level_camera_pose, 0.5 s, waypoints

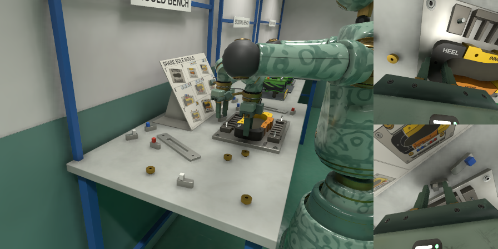R 168 375 1083, 0 100 0, 74 0 68, 34. L 238 365 871, 1 100 0, 47 0 88, 28. Base. Camera 409, 1 37 93, 100 -3 0
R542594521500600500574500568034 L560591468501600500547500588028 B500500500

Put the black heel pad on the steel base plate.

R542594521500600500574500567000 L560591468501600500547500588038
